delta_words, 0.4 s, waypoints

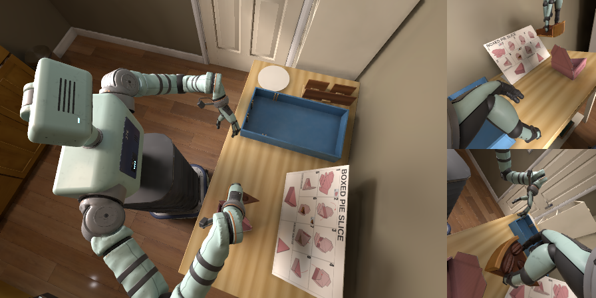R 1 717 86, 13 99 -2, 16 0 99, 35, tips 13 6 105, 13 71 106, 5 38 53. L -42 806 371, -22 91 -36, -86 0 51, 61, tips 12 -3 104, 18 -76 105, 4 -76 105. Base. Camera 971, -6 94 34, 100 6 0

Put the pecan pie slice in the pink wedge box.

R left 1 up 1 away 1 tipaway 0 close 14t500506500i501495500m500500500 L left 1 away 1 tipaway 0 open 1t500500500i500500500m500500500 B463422475
